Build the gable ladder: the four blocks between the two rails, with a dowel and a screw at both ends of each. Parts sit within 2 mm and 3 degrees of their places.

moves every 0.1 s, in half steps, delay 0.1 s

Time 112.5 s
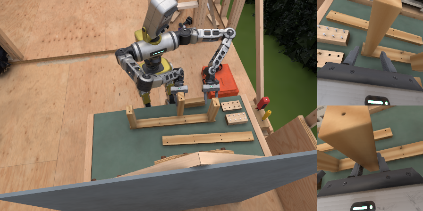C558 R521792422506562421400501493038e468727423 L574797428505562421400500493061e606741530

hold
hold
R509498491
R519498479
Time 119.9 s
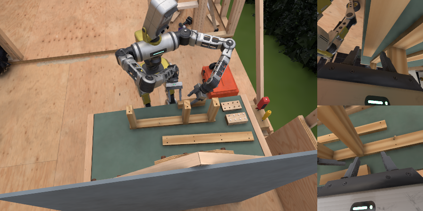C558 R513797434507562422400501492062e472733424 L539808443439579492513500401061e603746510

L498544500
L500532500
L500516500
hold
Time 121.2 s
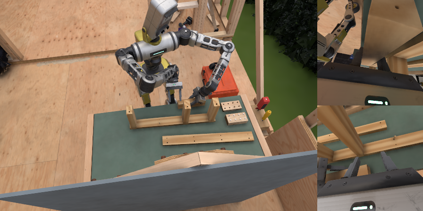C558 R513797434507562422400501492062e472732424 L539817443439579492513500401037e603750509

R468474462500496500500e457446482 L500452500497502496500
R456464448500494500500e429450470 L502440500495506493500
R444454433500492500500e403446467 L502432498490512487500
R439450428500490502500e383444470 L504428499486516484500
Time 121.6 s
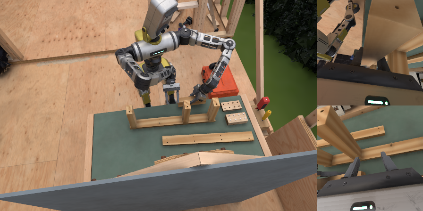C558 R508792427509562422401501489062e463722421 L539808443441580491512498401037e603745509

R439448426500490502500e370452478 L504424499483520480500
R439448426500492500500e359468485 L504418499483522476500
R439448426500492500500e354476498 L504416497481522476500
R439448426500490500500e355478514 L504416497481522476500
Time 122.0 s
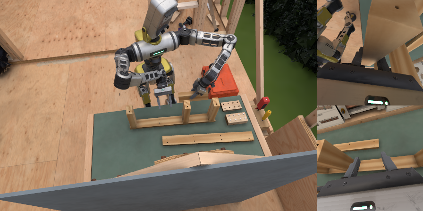C558 R495781411515562423402500482062e436712416 L540792443452587489497486401037e604737510

R439448426500490500500e359484528 L506416499481522476500
R437448426500492500500e364496537 L504416497483522476500
R437448426500492500500e375506546 L497422494483522476500
R439448426500490500500 L489432491481522476500
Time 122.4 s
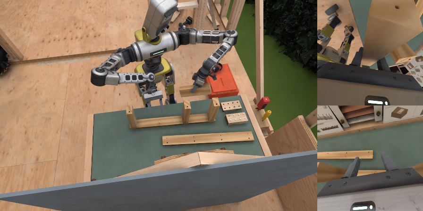C558 R482770395520562424403501475062e406709421 L541774442465592483477474406037e603727510

R439448424498490500500 L478444489481522476500
R437448424498492502500 L465456483481522476500
R437450426500492502500 L450470477481522476500
R439450428500490500500 L440482474481522476500
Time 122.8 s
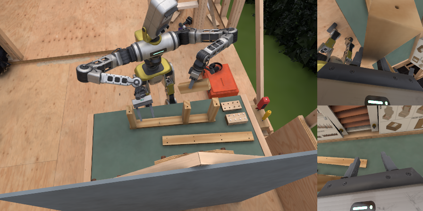C558 R469759379525562426405500468062e384714431 L536762440478594474457467416037e599720504

R444452431500490500500 L431492471481522476500
R449456438500492502500 L425496468481522476500
R464468457498494502500 L423498468481522476500e436462432
R478480473 L423496468481522476500e433462439
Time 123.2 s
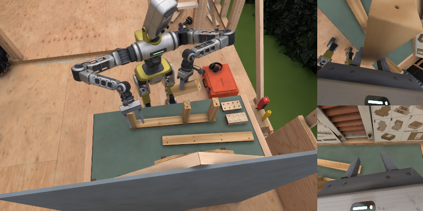C558 R457749365530563428407500462062e376719437 L522760434490593464438466429037e590713490

R490490487 L423496468481522476500e425466442
R497498496500500500500 L425498468481522476500e422472446
L429504470481522476500e425476454
L436510475481522476500
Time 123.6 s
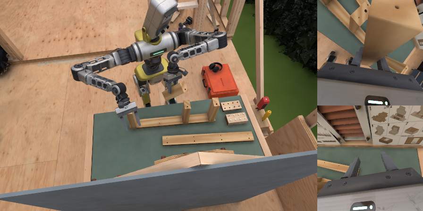C558 R454746361531562428408500461062e375720438 L506760427499588452422469445037e574705478

L449524479481522476500
L463538483481524478500
L476554487481524478500
L487564492481522476500
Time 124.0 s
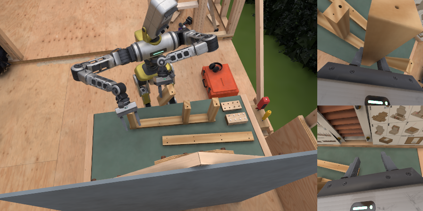C558 R453747361531562428408500461062e375720438 L494766422505578438409478466037e558705469

L495572495481522476500e462518475
L499576496481522476500e462522475
L500572498483520478500e464528475
R500500500 L500564498485518480500e466532476
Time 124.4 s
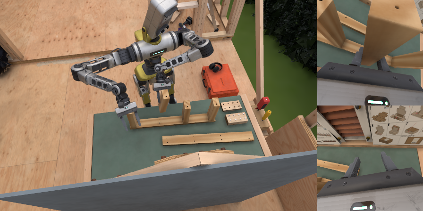C558 R454746361531562428408500461062e375720438 L493780420507569428402490481037e552708464

L500546500488512486500e473524484
L500528500493508491500
L500510500
hold
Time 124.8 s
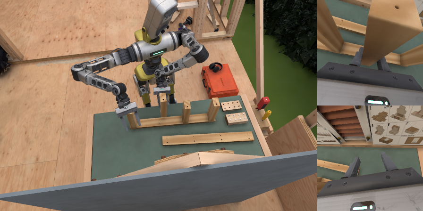C558 R454747361531562428408500461062e375720438 L493791420506562422400500491037e547713461

hold
L492500489
L485500476
L474502461
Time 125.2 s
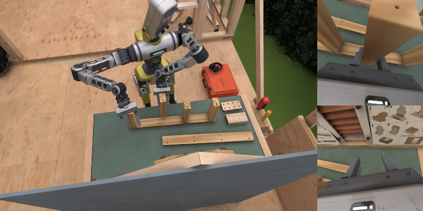C558 R454746361531562428408500461062e375720438 L492791419506562422400500492037e546714460

L469502452e473510492
L472506459
L480510474
L490516489
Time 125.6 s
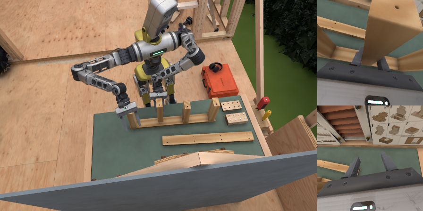C558 R454746361531562428408500461062e375720438 L486792410507562422400500492037e541716459

L497522496e503530492
L500528500e513546490
L500534502e515554490
L500544500e515556492
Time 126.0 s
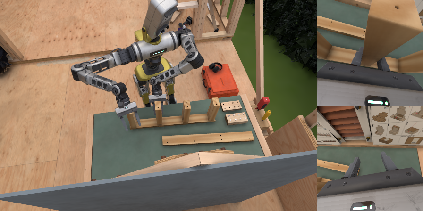C558 R454746361531562428408500461062e375720438 L485796409507561421400500492037e541722457

L500550500e505554493
L500550500e503544495
L500554500e499544496
L500552502
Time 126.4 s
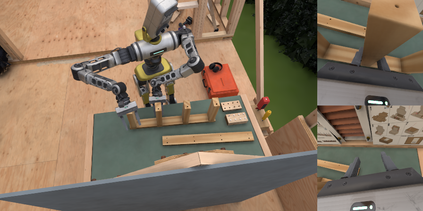C558 R454746362531562428408500461062e375720438 L485801409507559420400500491038e543732456

hold
hold
L500538502
hold
hold
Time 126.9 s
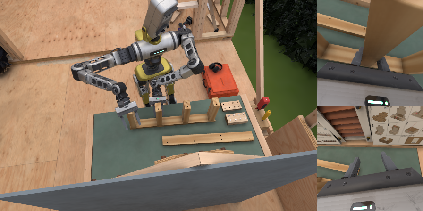C558 R454746362531562428408500461062e375720438 L485802409507558419400500491037e543733456

hold
hold
hold
hold
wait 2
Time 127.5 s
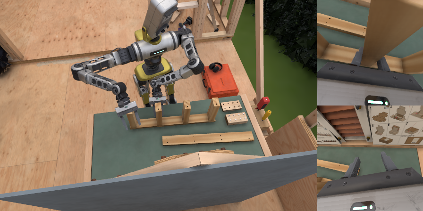C558 R454746362531562428408500461062e375720438 L485803409507559419400500491037e543733456

hold
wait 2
L500528502
L500518502
L500508502
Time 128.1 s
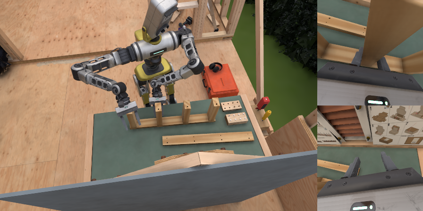C558 R454746362531562428408500461062e375720438 L485803409507559420400500491037e543733456

L500502502
L500500502
L500500502504500501524
hold
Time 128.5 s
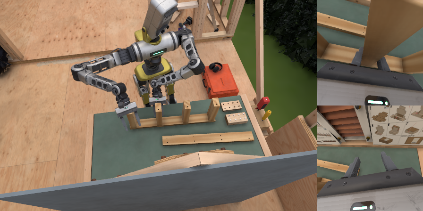C558 R454746361531562428408500461062e375720438 L485803408507560420400500492037e544733456

hold
hold
hold
hold
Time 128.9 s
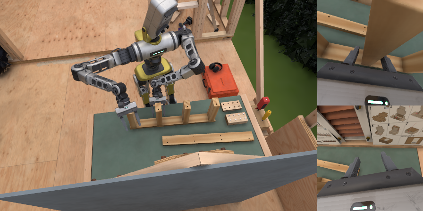C558 R454746361531562428408500461062e375720438 L485803409506561421400499492061e544733456

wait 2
L500500502
L498496512
L498490527
L498482545e502484502
L502478558502500500500e505480503
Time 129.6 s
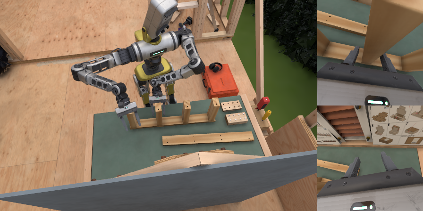C558 R454746361531562428408500461062e375720438 L485802412506561421400499492061e544732456

L520484554506500499500e517482506
L544494538508500501500e544484512
L572506524514500502500e572482522
L594514519518500501460e594480535
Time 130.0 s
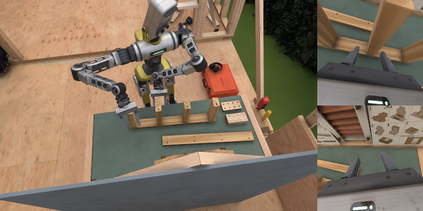C558 R453746361531562428408500461062e375720438 L489798422506564423400500492061e549728457

L607512515520498501460e604478548
L609514517522498501464e603478558
L609514517523498503500e596476567
L609514517521500503500e589478576
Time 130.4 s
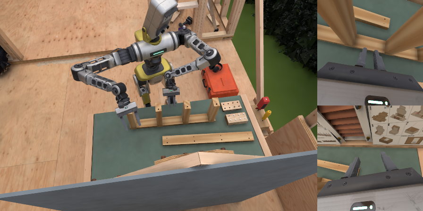C558 R454746361531562428408500461062e375720438 L511801426506574434400500491019e570724467

L609514517520500501500e580480580
L609514517520498501500e574494584
L609512517522498501500e575518590
L609514517523498503500e568528594
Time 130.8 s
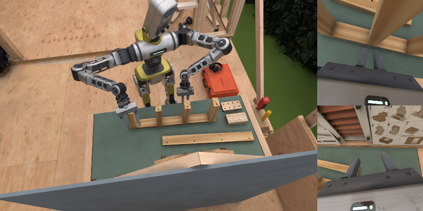C558 R454746361531562428408500461062e375720438 L534803429505584446400499490019e588720484

L609514517521498503500e555530589
L609512517520500501500e542530581
L610512519522500501500e532526572
L610512519522500501500
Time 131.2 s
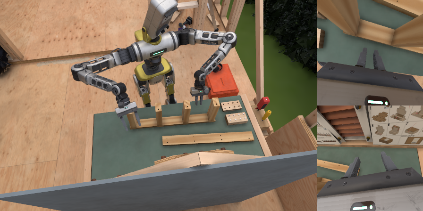C558 R454746361531562428408500461062e375720438 L557806433503591459401499489019e600726503

L610512519522500501500
L609512517520500501500
L609512517520500501500
L609512517520500501500e501502508
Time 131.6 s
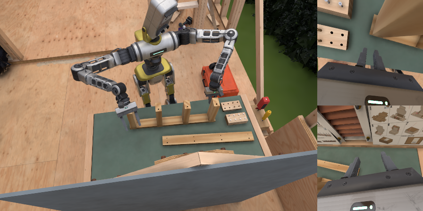C558 R454746361531562428408500461062e375720438 L584809437502597476401499488019e604730515

L609510517522500501500
L607508517522500501500
L599510516520500501500
L589510516516500500500
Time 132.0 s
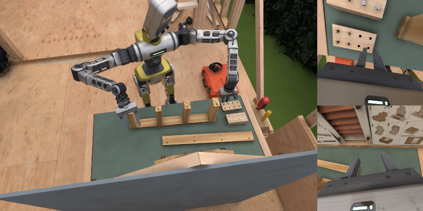C558 R454746361531562428408500461062e375720438 L604811440500599490401499488019e604731513

L566506511512500500500
L541502506508500499500
L519500503
hold
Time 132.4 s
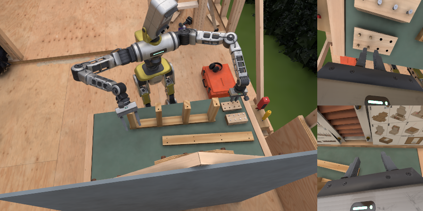C558 R454746361531562428408500461062e375720438 L618812443499600499401499488019e603733509

hold
hold
L500508500
L502518500e499502492
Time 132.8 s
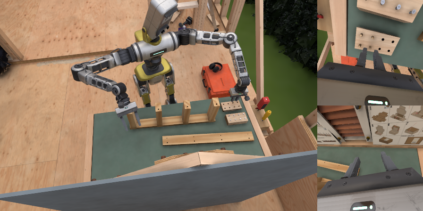C558 R454746361531562428408500461062e375720438 L619812443500600500401500488019e603733509

L502526498e498506486
L500530498e499512490
L500528500e499512490
L500520500
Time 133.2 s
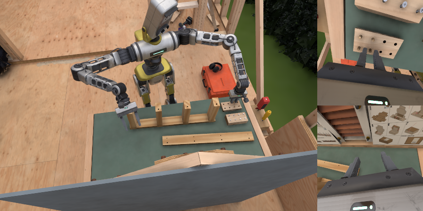C558 R454747361531562428408500461062e375720438 L619818443500600500401500488019e603735508

hold
hold
L500500500
L500500500500500500480
hold
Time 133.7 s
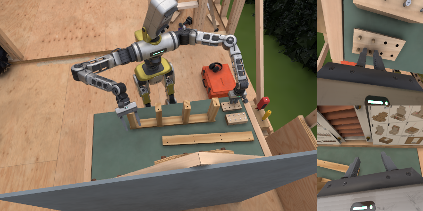C558 R454746361531562428408500461062e375720438 L619820443500600500401500488019e603736507

hold
hold
hold
hold
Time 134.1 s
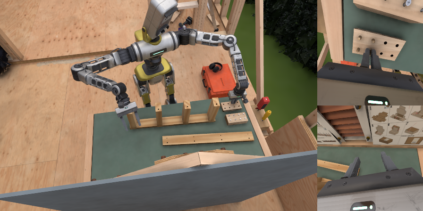C558 R454746361531562428408500461062e375720438 L619820443500600500401500488006e603736507

hold
L500488500
L500472500
L500446500
L500422500
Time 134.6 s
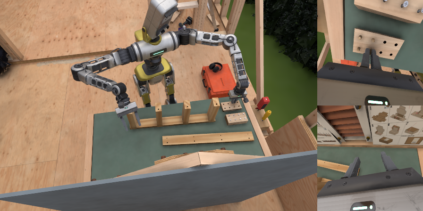C558 R454746361531562428408500461062e375720438 L619816443500600500401500488006e603733509

L500402500
L500394500e498458514
L500390500e495456511
L500388500500502500500e495460507
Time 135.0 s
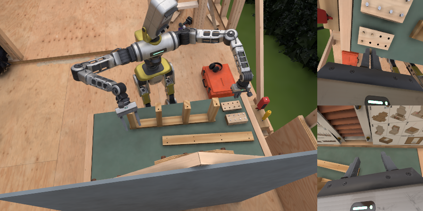C558 R454746361531562428408500461062e375720438 L619798443500600499401500488006e603728512

L500390500e492460503
L495392497502502502500
L480406485
L462422471500502500500
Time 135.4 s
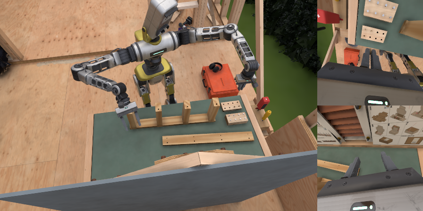C558 R454746361531562428408500461062e375720438 L619774443500600500401500489006e602719513

L439450456
L421476442500502500500
L412494436e472482443
L412498434500502500500e467482440
